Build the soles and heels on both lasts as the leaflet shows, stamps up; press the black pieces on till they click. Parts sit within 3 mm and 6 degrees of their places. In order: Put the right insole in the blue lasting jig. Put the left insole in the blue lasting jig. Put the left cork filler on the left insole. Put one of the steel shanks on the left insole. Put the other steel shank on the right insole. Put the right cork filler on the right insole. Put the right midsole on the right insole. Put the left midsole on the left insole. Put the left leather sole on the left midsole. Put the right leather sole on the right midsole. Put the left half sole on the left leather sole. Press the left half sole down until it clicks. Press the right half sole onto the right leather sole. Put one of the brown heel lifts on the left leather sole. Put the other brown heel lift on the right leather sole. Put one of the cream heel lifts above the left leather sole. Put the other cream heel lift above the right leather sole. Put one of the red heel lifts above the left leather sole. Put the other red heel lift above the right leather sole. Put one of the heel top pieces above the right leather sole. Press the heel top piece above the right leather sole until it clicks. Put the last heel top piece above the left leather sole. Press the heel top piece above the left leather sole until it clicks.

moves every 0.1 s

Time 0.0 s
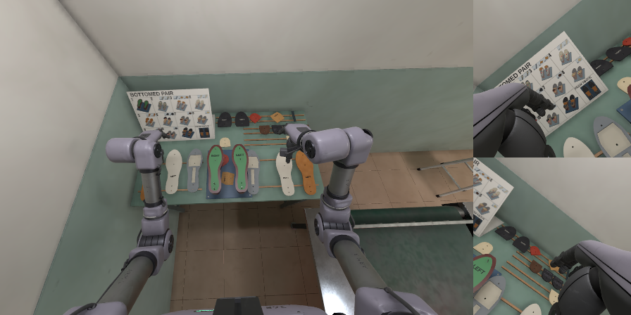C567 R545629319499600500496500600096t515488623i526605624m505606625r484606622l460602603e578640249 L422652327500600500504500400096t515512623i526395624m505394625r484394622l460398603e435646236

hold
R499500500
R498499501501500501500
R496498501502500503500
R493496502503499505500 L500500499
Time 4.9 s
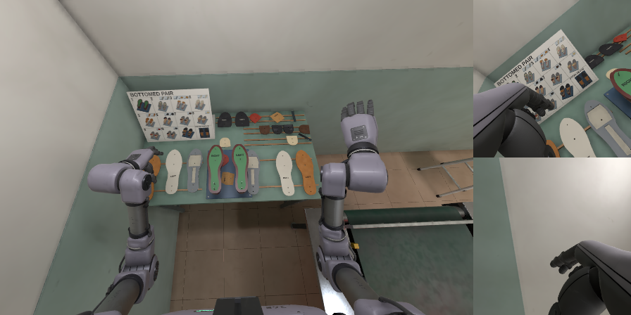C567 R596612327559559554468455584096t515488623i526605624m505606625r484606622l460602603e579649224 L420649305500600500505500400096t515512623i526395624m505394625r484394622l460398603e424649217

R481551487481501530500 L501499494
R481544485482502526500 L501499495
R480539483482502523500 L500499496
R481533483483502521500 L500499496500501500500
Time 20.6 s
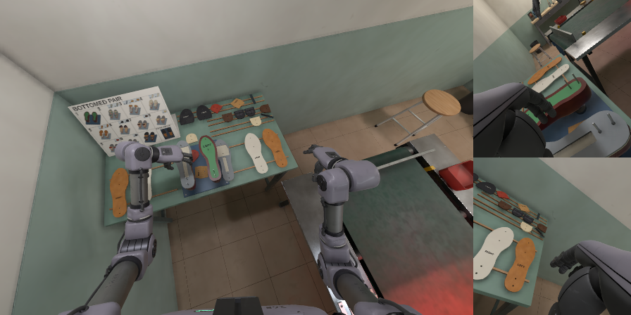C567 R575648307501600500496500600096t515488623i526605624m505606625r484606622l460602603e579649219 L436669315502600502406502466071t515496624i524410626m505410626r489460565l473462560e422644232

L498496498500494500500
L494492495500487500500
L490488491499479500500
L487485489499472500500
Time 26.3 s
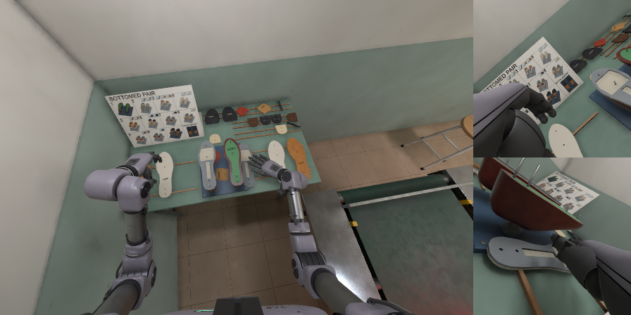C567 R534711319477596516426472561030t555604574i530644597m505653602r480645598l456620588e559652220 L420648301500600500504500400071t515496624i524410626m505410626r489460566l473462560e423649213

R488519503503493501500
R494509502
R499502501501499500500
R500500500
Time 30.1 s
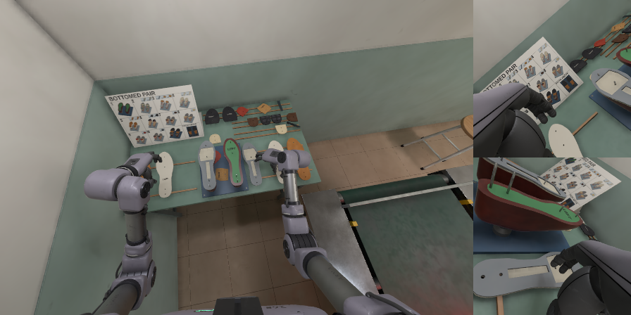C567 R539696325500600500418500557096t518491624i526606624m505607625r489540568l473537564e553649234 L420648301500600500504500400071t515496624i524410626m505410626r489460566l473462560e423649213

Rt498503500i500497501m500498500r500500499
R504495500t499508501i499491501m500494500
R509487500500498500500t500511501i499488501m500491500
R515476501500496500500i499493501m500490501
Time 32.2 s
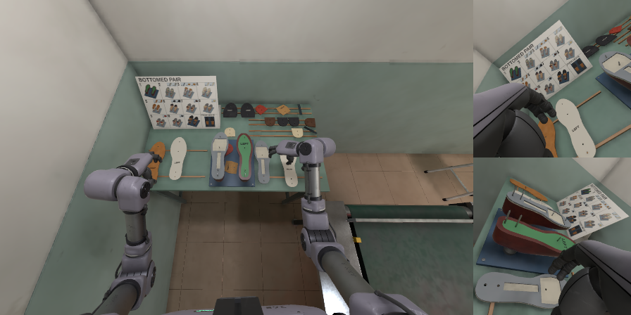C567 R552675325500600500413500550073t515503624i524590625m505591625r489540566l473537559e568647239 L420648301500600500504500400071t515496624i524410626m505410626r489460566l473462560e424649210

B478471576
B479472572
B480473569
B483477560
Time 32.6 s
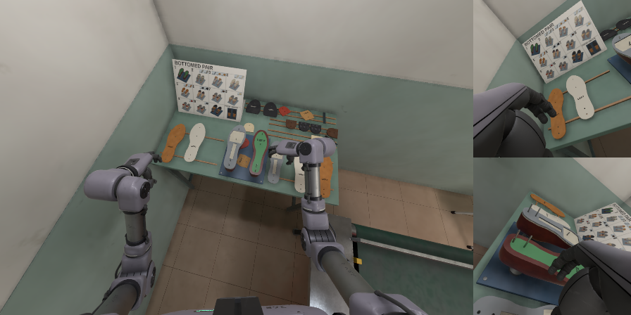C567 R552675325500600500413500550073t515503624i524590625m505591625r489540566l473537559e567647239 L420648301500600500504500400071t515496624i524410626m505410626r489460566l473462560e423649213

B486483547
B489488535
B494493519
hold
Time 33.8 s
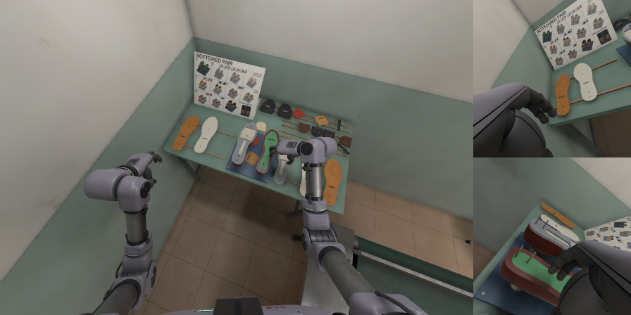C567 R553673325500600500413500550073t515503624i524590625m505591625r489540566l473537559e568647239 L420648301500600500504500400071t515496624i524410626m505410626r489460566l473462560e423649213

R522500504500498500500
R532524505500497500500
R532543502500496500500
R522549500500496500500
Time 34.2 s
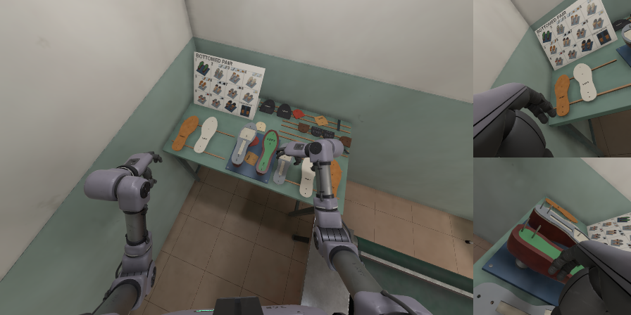C567 R564684326500600500411500545073t515503624i524590625m505591625r489540566l473537559e577645239 L420648301500600500504500400071t515496624i524410626m505410626r489460566l473462560e423649213

R509547498500496500500
R502542497500496500500
R498531497
R497520498501499500500
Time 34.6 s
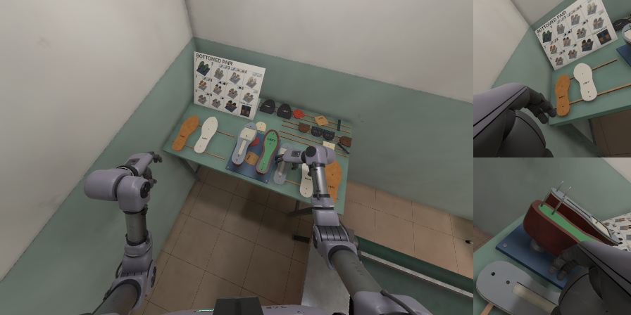C567 R565699325499600499409500542073t515503624i524590625m505591625r489540566l473537559e577645240 L420648301500600500504500400071t515496624i524410626m505410626r489460566l473462560e423649213

R498510499
R499503499
R500500500
hold
R500501500
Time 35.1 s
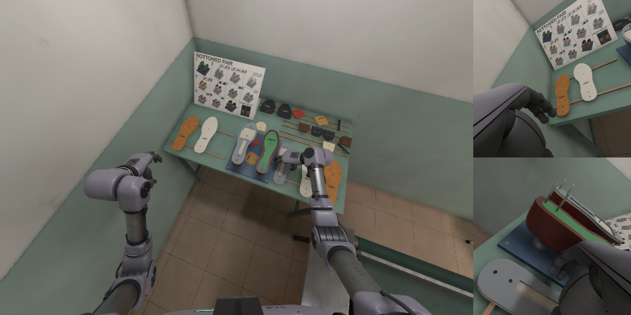C567 R565701325499600500409499541073t515503624i524590625m505591625r489540566l473537559e576645239 L420648301500600500504500400071t515496624i524410626m505410626r489460566l473462560e423649213

R500507500
R500513500500499499500
R500515501
R500513501
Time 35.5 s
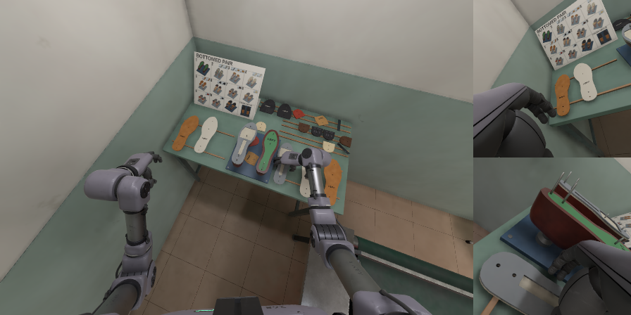C567 R565707325500600500409500541073t515503624i524590625m505591625r489540566l473537559e575645240 L420648301500600500504500400071t515496624i524410626m505410626r489460566l473462560e423649213

R500508500
hold
hold
hold
Rt500504500i500496500m500497500
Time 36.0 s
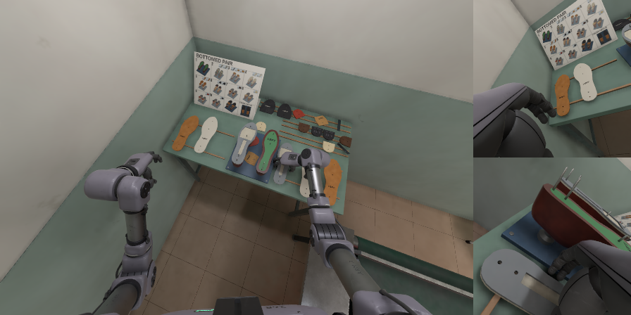C567 R565708325500600500409500541073t515503624i524590625m505591625r489540566l473537559e574645241 L420648301500600500504500400071t515496624i524410626m505410626r489460566l473462560e423649213

Rt500506500i499494500m500495500
Rt500506500m500495500
Rt500505500i499494500m500495500
Rt500505500i499495500m500495500
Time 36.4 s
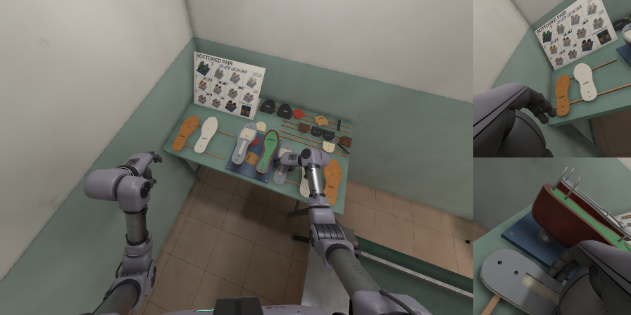C567 R565708325500600500409500541059t515509624i524583625m505585625r489540566l473537559e574645241 L420648301500600500504500400071t515496624i524410626m505410626r489460566l473462560e423649213

Rt500505500i500495500m500495500
Rt500507500m500497499
Rt501525497i499489499m500489498r500500498l500501498
Rt503541490i499481497m500482495r500500497l500500497
Rt504546486i498477496m500478494r500500497
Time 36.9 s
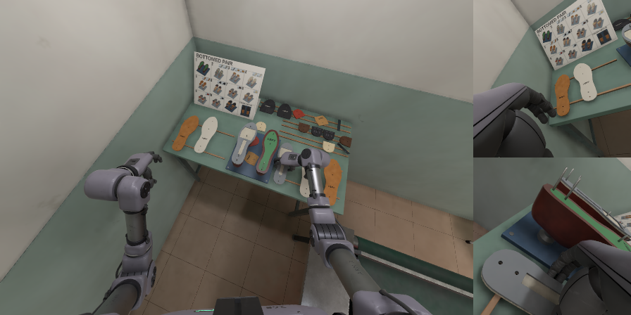C567 R565708325500600500409500541054t515513624i524581625m505582625r489540564l473537557e574645241 L420648301500600500504500400071t515496624i524410626m505410626r489460566l473462560e423649213

Rt505546485i498475495m500476493r500500497l500500498
Rr500500497l500500498
Ri498474495r500500497l500500498
Rr500500497l500500498
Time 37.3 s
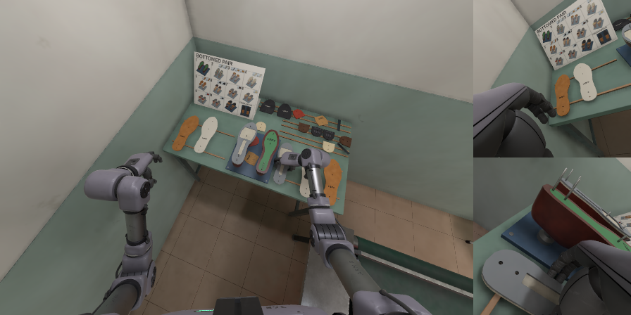C567 R565708325500600500409500541053t514513624i524581625m505582625r489540560l473537555e574645241 L420648301500600500504500400071t515496624i524410626m505410626r489460566l473462560e423649213

hold
R500495500r500501497l500501498
R500482500
R500465500
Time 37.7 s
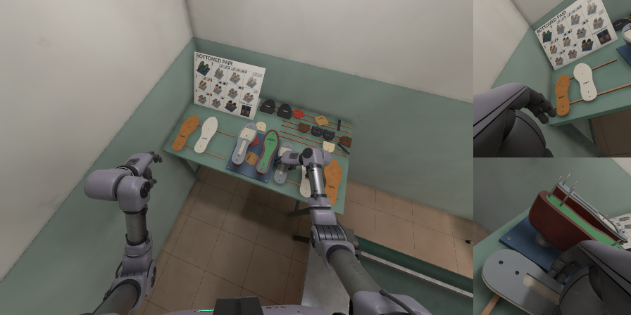C567 R565704325500600500409500541053t514513624i524581625m505582625r488541557l473538553e575645240 L420648301500600500504500400071t515496624i524410626m505410626r489460566l473462560e423649213

R500449500r500501499l500501499
R497440502
R490438504501500500500
R477443508r500501499l500501499
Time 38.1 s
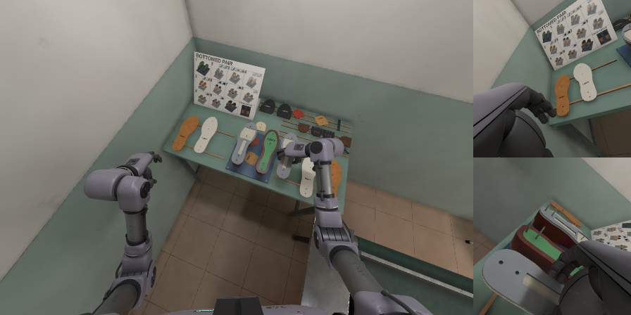C567 R562678326501600502409500541053t514513624i524581625m505582625r488542556l473539552e578644239 L420648301500600500504500400071t515496624i524410626m505410626r489460566l473462560e423649213

R461454512502500499500
R452468515503500499500
R452482515503500499500
R461493512503500499500
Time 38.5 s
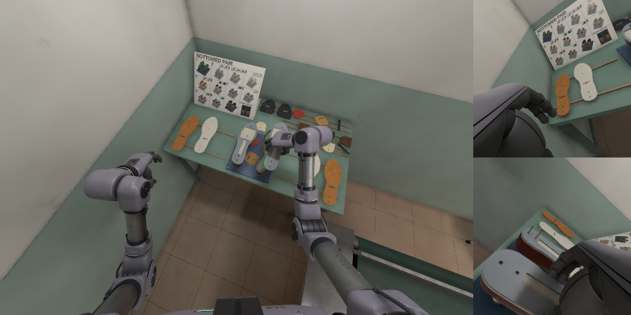C567 R544666332502600505409500541053t514513624i524581625m505582625r488543555l472540551e560644247 L420648301500600500504500400071t515496624i524410626m505410626r489460566l473462560e423649213

R476505507
R489509503
hold
hold
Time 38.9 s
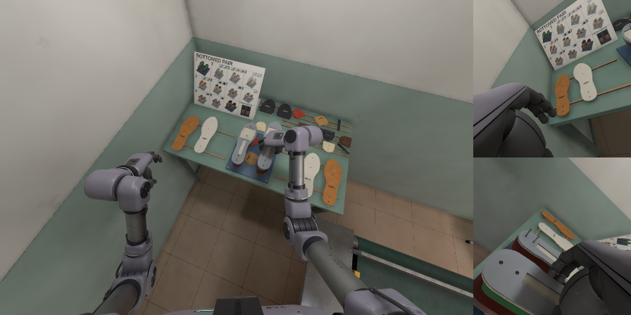C567 R539669334502600507409500541053t514513624i524581625m505582625r488543555l472540551e553643248 L420648301500600500504500400071t515496624i524410626m505410626r489460566l473462560e423649213

hold
hold
R501507500498500502500
R502513500496500504500
R502513500497500504500
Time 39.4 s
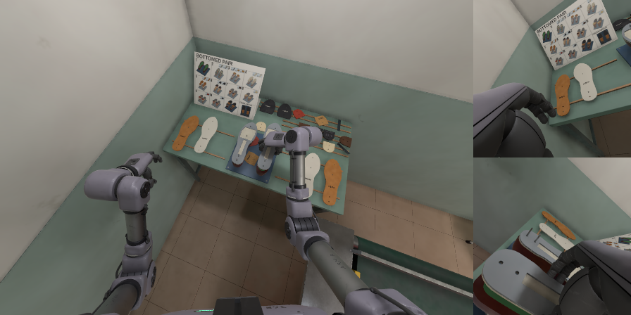C567 R539671334501600505409499541053t514513624i524581625m505582625r488543555l472540551e555643248 L420648301500600500504500400071t515496624i524410626m505410626r489460566l473462560e423649213

R501509500
R500508500
R500509500t506545485m500477494
R500511500
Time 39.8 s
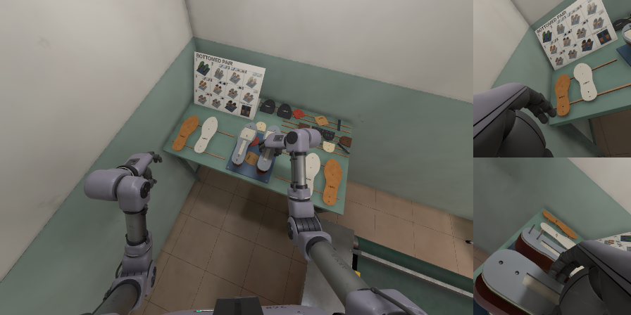C567 R539675334498600503409497541053t515513625i524581625m505582625r488543555l472540551e556644247 L420648301500600500504500400071t515496624i524410626m505410626r489460566l473462560e423649213

R500512500
R499509500
R499505500
R500502500
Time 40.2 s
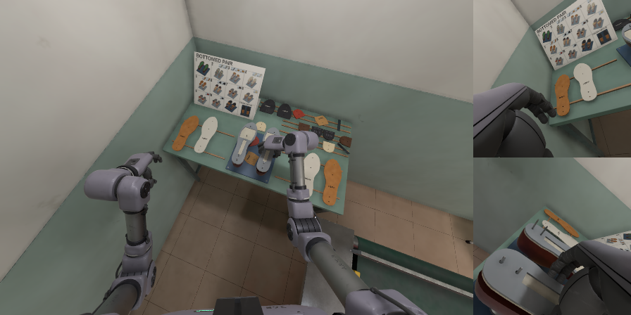C567 R539679333498600503409497541053t515513625i524581625m505582625r488543555l472540551e556644247 L420648301500600500504500400071t515496624i524410626m505410626r489460566l473462560e423649213

R501502500500501500500
R501502500
R500504500
R500508500
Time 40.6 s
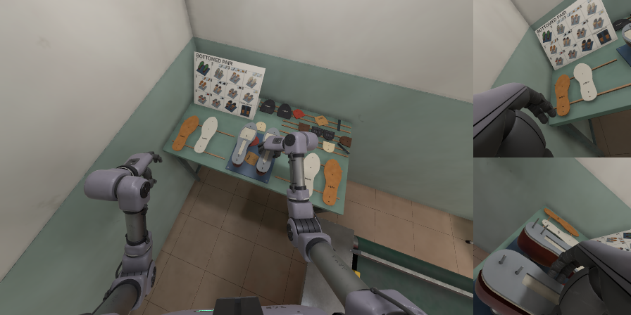C567 R539680334498600503409497541053t515513625i524581625m505582625r488543555l472540551e556644246 L420648301500600500504500400071t515496624i524410626m505410626r489460566l473462560e423649213

R500511500
R500508500
hold
hold
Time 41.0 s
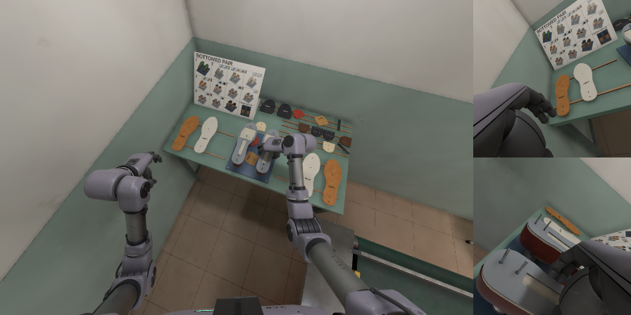C567 R539683334498600503409497541053t515513625i524581625m505582625r488543555l472540551e556644246 L420648301500600500504500400071t515496624i524410626m505410626r489460566l473462560e423649213

hold
Rt503524496i499487499m500488498
Rt501500500i500499500m500499500
Rt500499500i500501500m500501500
hold
Rt500501500i500501500m500501500
Rt500501500i500501500
Rt500496500i500505500m500504500r500500501
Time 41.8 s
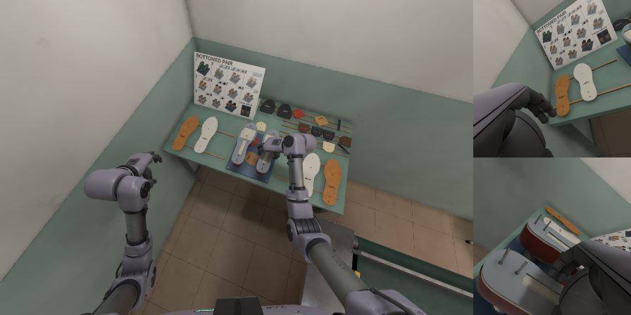C567 R539683334498600503409497542059t515510625i524583626m505585626r488543555l472540551e556644246 L420648301500600500504500400071t515496624i524410626m505410626r489460566l473462560e423649213

Rt500491500i501508500m500509500r500498505l500499504
Ri501508500m500509500r500497506l501498505
Rt500496500i500504500m500505500r500498507l501498506
R500497500t500501500i500500499m500500499r500500506l500499504
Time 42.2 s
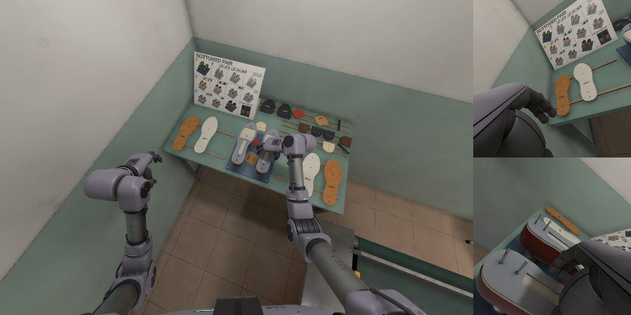C567 R539683334498600503409497542075t515502625i525592626m505593626r489540562l473538556e556644246 L420648301500600500504500400071t515496624i524410626m505410626r489460566l473462560e423649213

R500492500i500498500m500498500r500500504l500500503
R500483500500499500500i500498500m500497500
R500473500m500497500r500500501l500500501
R500470501
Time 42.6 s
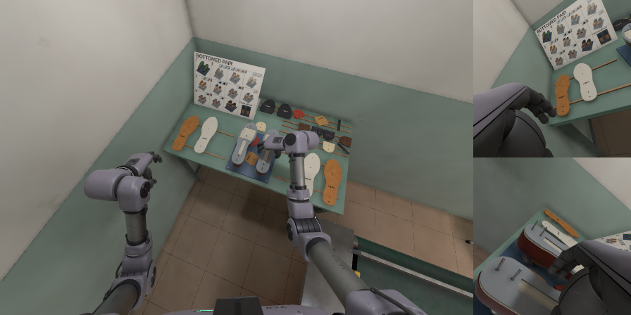C567 R539676333498600503409497541071t515504625i524590625m505590625r489540566l473538559e556644247 L420648301500600500504500400071t515496624i524410626m505410626r489460566l473462560e423649213

R500475501
R500484500
R500492499
hold
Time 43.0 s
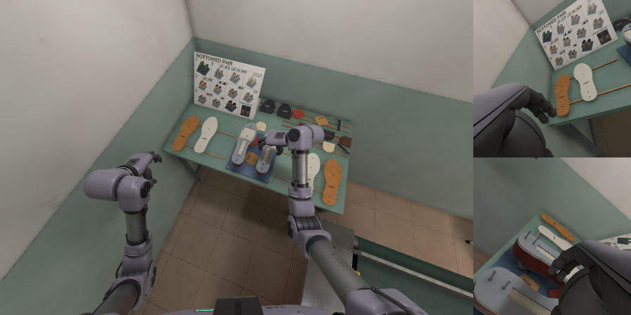C567 R539669333498600503409497541071t515504625i524589625m505589625r489540566l473538559e556643249 L420648301500600500504500400071t515496624i524410626m505410626r489460566l473462560e423649213

R500500500
hold
R504498497500504500500
R511493492500510500500
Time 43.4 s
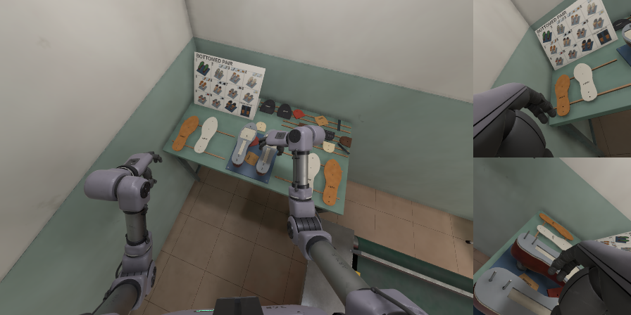C567 R540668333498600503410497544071t515504625i524589625m505589625r489540566l473538559e556643248 L420648301500600500504500400071t515496624i524410626m505410626r489460566l473462560e423649213

R521489484499519500500
R530484478498527500500
R535481474498531500500
R537479472499532500500
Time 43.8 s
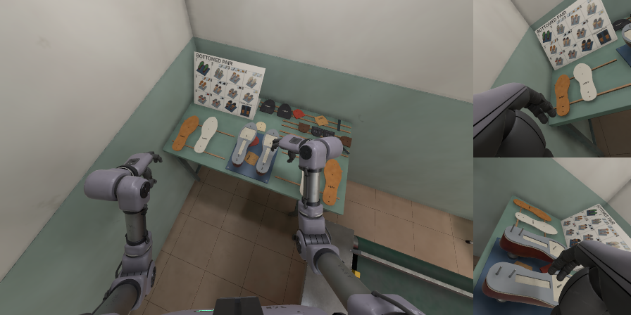C567 R553661323499600502434498575071t515504625i524589625m505589625r489540566l473538559e563648236 L420648301500600500504500400071t515496624i524410626m505410626r489460566l473462560e423649213

R538478472499534500500
R538478472499534500500
R535480474498531499500
R531483477498528499500
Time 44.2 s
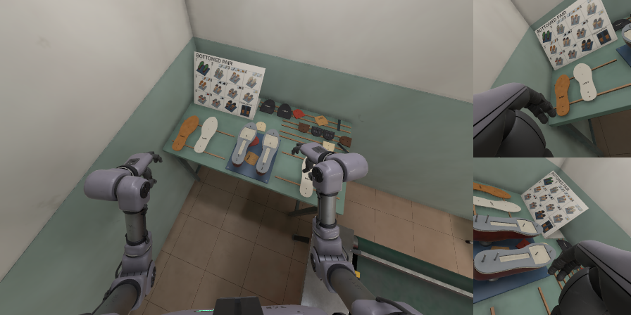C567 R568652312500600501475499597071t515504625i524589625m505589625r489540566l473538559e574650223 L420648301500600500504500400071t515496624i524410626m505410626r489460566l473462560e423649213

R525486482499523500500
R518490487499517500500
R511494493499509499500
hold
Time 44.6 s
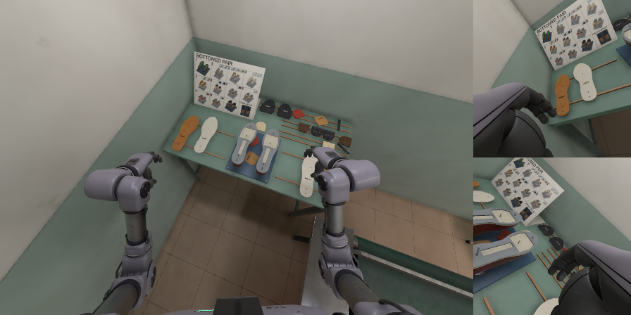C567 R575648307500600500496500600071t515504625i524589625m505589625r489540566l473538559e580649219 L420648301500600500504500400071t515496624i524410626m505410626r489460566l473462560e423649213

R501500499500501500500
hold
R500500500
hold
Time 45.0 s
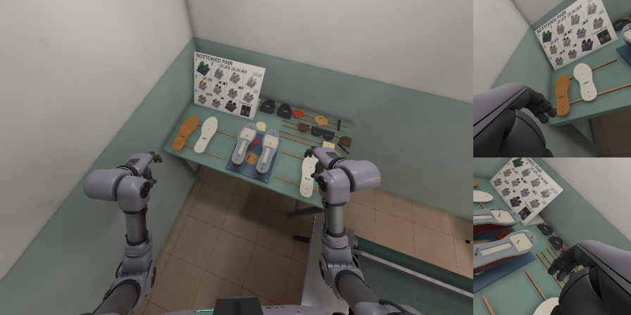C567 R575648307500600500496500600071t515504625i524589625m505589625r489540566l473538559e580649219 L420648301500600500504500400071t515496624i524410626m505410626r489460566l473462560e423649213

B502499498
B506495492
B512488484
B518481475
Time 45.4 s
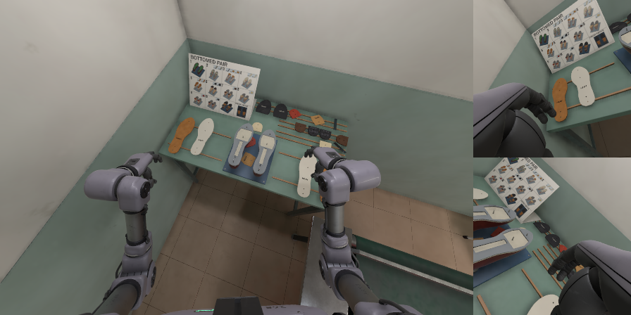C567 R575648307500600500496500600071t515504625i524589625m505589625r489540566l473538559e579649218 L420648301500600500504500400071t515496624i524410626m505410626r489460566l473462560e422649211

B524474466
B530468458
B535463452
B539458446
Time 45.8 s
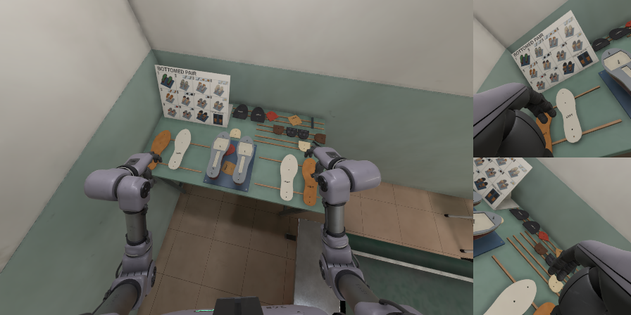C567 R575648307500600500496500600071t515504625i524589625m505589625r489540566l473538559e578649218 L420648301500600500504500400071t515496624i524410626m505410626r489460566l473462560e421649209

B542454441
B544451437
B547448433
B548447431
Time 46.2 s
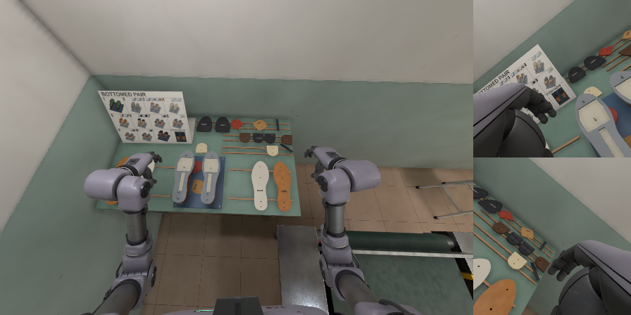C567 R575648307500600500496500600071t515504625i524589625m505589625r489540566l473538559e577649218 L420648301500600500504500400071t515496624i524410626m505410626r489460566l473462560e420649208

B548447431
B548446431
B547448433
B545449435
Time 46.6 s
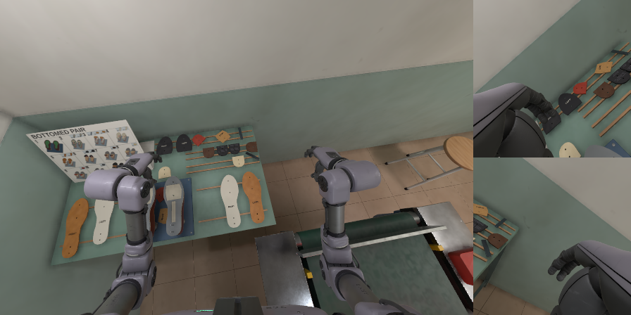C567 R575648307499600500496500600071t515504625i524589625m505589625r489540566l473538559e577649218 L420648301500600500504500400071t515496624i524410626m505410626r489460566l473462560e420649208

B542453439
B539458445
B536462450
B530468458
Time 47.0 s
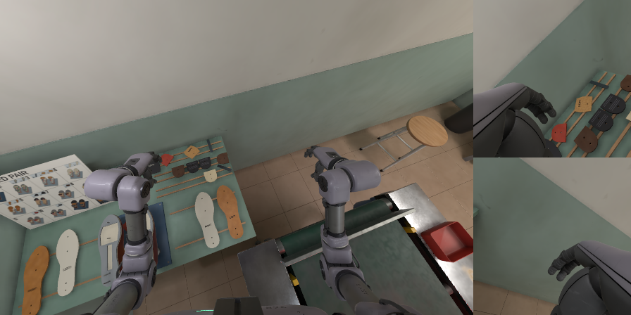C567 R575648307500600500496500600071t515504625i524589625m505589625r489540566l473538559e578649218 L420648301500600500504500400071t515496624i524410626m505410626r489460566l473462560e421649210

B525473464
B520480473
B513487482
B507493490
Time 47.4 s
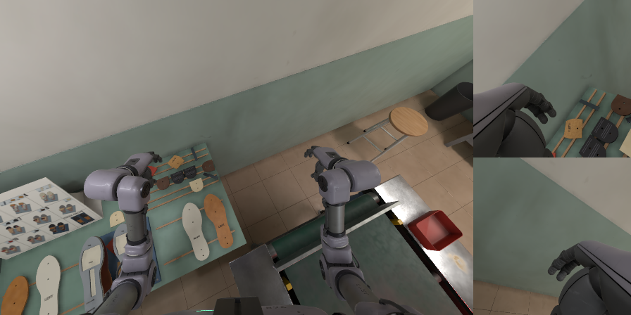C567 R575648307500600500496500600071t515504625i524589625m505589625r489540566l473538559e580649218 L420648301500600500504500400071t515496624i524410626m505410626r489460566l473462560e423649212

hold
hold
hold
hold
